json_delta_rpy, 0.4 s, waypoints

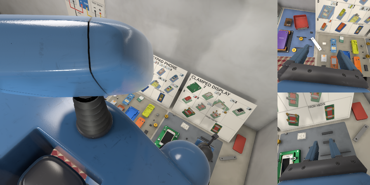R 488 -326 898, 67 -1 -74, 0 -100 1, 36. L 450 332 988, 64 -7 -76, -11 -99 1, 94. Base. Camera -88 -155 1879, 53 27 -80, 55 -83 8

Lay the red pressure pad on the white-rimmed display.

{"right": {"position": {"x": 1.3, "y": -2.9, "z": -1.6}, "rotation": {"roll": 0.4, "pitch": 0.2, "yaw": 0.0}}, "left": {"position": {"x": 1.4, "y": -3.5, "z": 0.6}, "rotation": {"roll": 0.2, "pitch": 0.1, "yaw": 0.0}}, "base": {"forward": 0.1, "left": -0.3, "turn_left": -0.1}}
